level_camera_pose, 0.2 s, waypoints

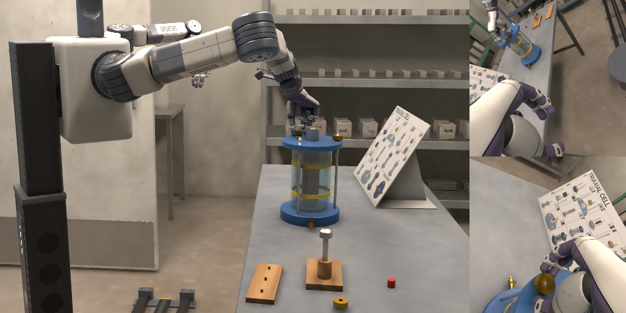R 193 326 1737, 0 100 -1, 65 1 76, 34, tips 15 22 124, 24 72 125, 6 71 126, -10 40 66, -21 39 60. L -148 244 2276, 0 100 0, -37 0 93, 39, tips 15 -20 125, 23 -73 125, 7 -74 125, -10 -40 66, -21 -39 59. Base. Camera 577, 0 23 97, 100 0 0
R548582684500600499565501576034t500500500i500500500m500500500r500500500l500500500 L463561819500600500463500593039t500500500i500500500m500500500r500500500l500500500 B500500500

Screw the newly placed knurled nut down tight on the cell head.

R549582684500600500508500600035r500500498l499500499 Lm499500500r500499499l500500499
